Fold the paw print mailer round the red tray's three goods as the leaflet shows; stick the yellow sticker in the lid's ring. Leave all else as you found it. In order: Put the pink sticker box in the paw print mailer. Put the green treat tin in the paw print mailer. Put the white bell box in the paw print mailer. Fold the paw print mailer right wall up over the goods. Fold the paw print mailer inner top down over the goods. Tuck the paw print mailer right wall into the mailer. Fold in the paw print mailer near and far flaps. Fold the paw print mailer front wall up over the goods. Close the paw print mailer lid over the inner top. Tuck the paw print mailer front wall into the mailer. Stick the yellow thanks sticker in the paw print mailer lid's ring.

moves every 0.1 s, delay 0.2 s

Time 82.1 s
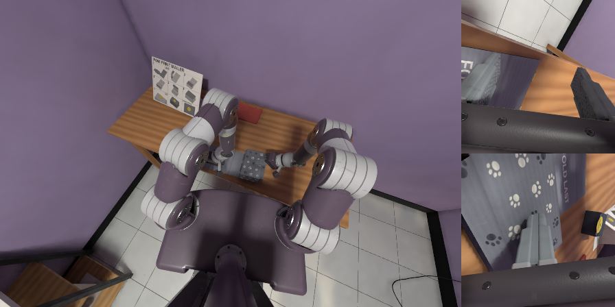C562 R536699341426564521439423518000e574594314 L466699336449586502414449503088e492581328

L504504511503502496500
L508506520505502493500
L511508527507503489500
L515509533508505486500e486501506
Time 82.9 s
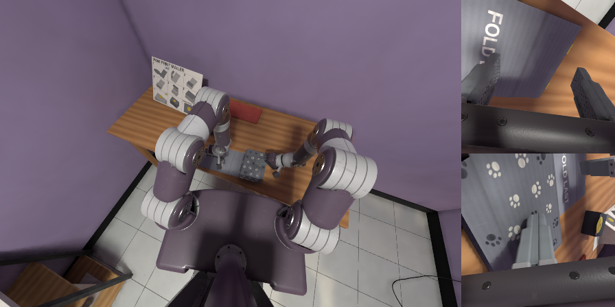C562 R536699341426564521439423518000e574594314 L476704356477595519403475507088e484582333

L512501519499507483500
L504499512496507486500
L496499506493507489500e476502509
L489499501492506493500e478501508
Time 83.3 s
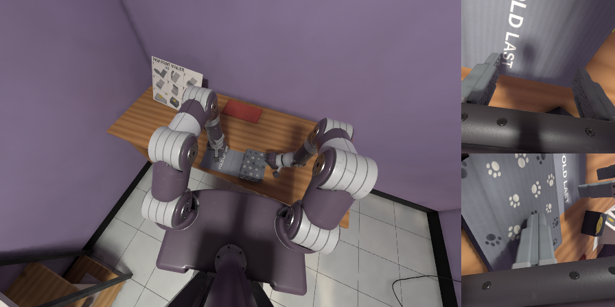C562 R536698341426564521439423518000e574594314 L480705365501598518402498517088e475582335

L482499497491505497500
L479498495492505500500
L478498494493504502500
L479499495494502503500
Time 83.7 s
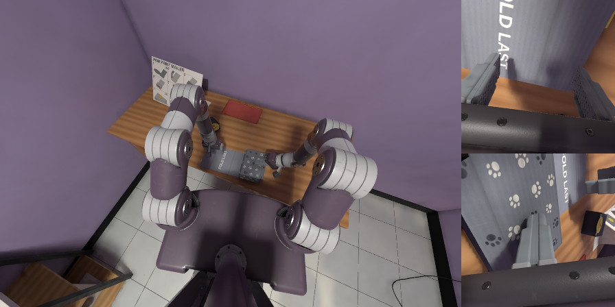C562 R536699341426564521439423518000e574594314 L474705364508600505403506525088e466582339

L484499496496501503500
L491499497498501502500
hold
hold
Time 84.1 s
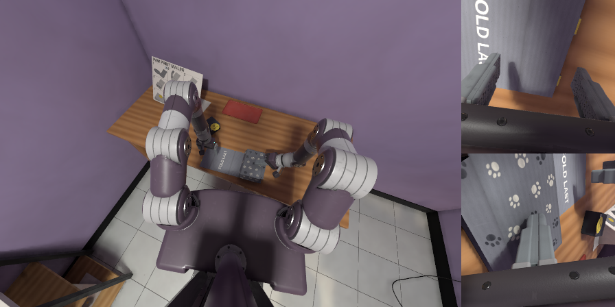C562 R536699341426564521439423518000e574594314 L467705363505600499404505527088e463582340

hold
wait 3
L500499498
hold
hold
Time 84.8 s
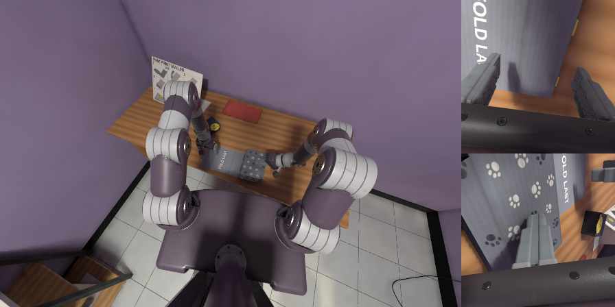C562 R536699341426564521439423518000e574594314 L467705363504600499404504528088e463582340

R500500499 L499502500
R500505499 L499519500
R501509500 L498535499
R501507500500500499500 L498532499
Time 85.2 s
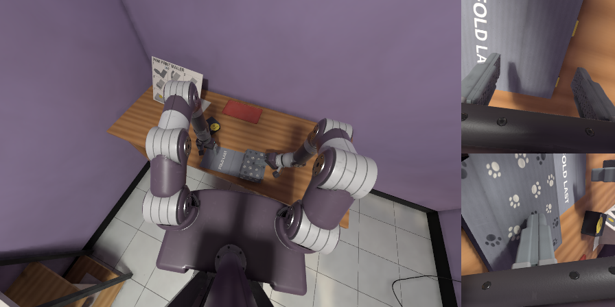C562 R536699341426564521439423518000e574594314 L466705363504600499404504528088e463583341

L499519500
R500502499 L500508499
hold
hold
